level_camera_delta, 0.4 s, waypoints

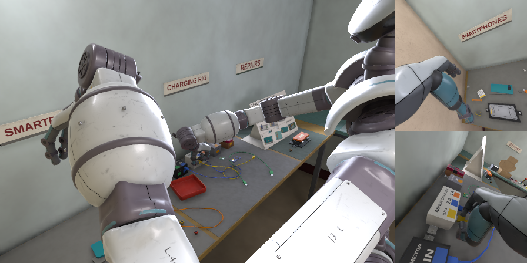R 18 784 1221, -4 99 11, 77 -4 63, 5, tips 22 38 133, 27 71 135, 9 56 79. L -267 337 539, 1 100 0, 95 0 -30, 119, tips 22 14 152, 30 -130 154, 6 -130 154. Base. Camera 825, 0 44 90, 100 0 0

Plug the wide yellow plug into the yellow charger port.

R509503493494498496505t500497499i500505500m500499501 L500500501 B500500500
